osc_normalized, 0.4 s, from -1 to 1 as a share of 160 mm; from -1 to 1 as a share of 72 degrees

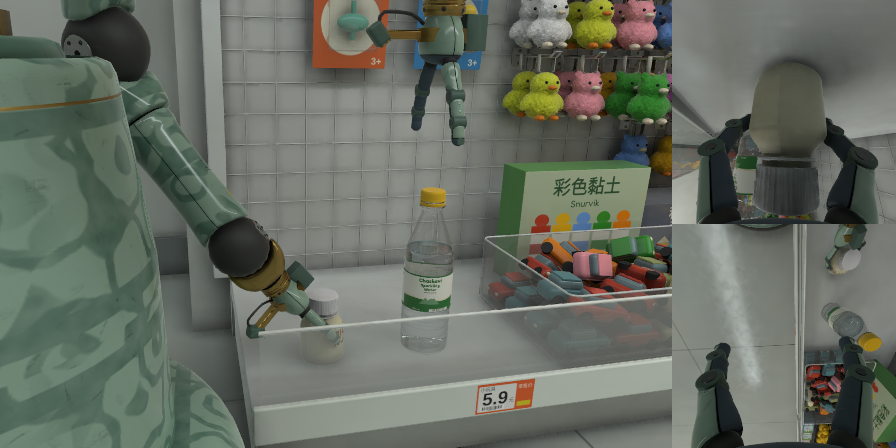R 422 43 315, 0 0 -100, 0 100 0, 83, tips 0 -50 96, 0 49 97. L 351 195 39, 61 22 -76, -34 94 0, 49, tips 0 33 97, 0 -26 97. Camera 210 -453 382, 22 93 -29, 97 -23 2

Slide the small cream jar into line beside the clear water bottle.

[0.000, 0.000, 0.000, 0.000, 0.000, 0.000, -1.00, 0.000, 0.000, 0.000, 0.000, 0.000, 0.000, 0.000, 0.000, 0.000, 0.000, 0.000, 0.000, -0.85, 0.000, 0.203, 0.004, 0.000, -0.285, 0.032]
